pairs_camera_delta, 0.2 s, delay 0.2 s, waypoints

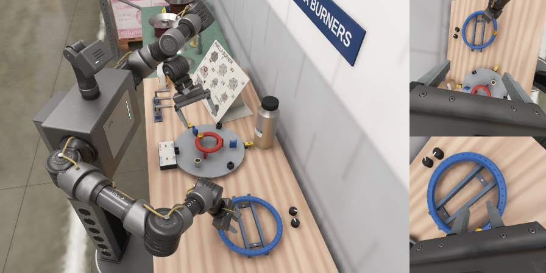R 120 347 1249, 51 60 61, -28 79 -55, 36. L -18 -69 1210, 40 82 40, -91 33 24, 110. Base. Camera 2138, -1 -70 -71

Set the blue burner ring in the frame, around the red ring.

R: position x=-2 y=-1 z=-1 rotation rx=+0.0 ry=+0.1 rz=-0.1 | L: position x=-2 y=+0 z=+0 rotation rx=-0.1 ry=+0.2 rz=+0.1 | base forward=+40 left=+0 turn_left=+0.0
